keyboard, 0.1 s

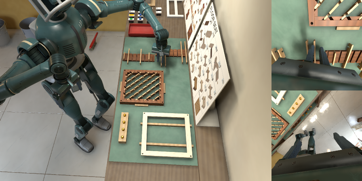R -307 869 649, 0 100 0, -55 0 -84, 110. L 136 1143 1142, 0 100 1, -96 0 29, 18. Base. Camera 2057, -2 79 62, 100 2 0

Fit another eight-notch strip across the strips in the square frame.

L> d3 w22 q2
